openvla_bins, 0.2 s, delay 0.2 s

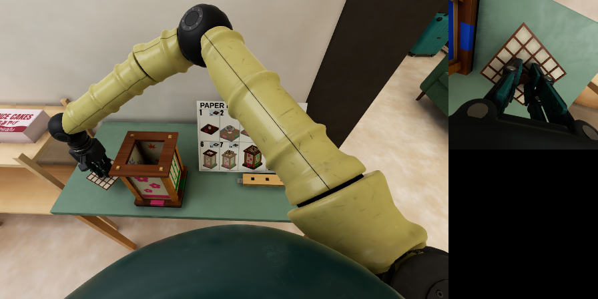R -458 78 762, 0 62 79, -100 2 -1, 15. Base. Head -15 52. Camera 745, 0 -62 -78

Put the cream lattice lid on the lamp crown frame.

129 105 99 129 120 120 0 128 128 128 128 128
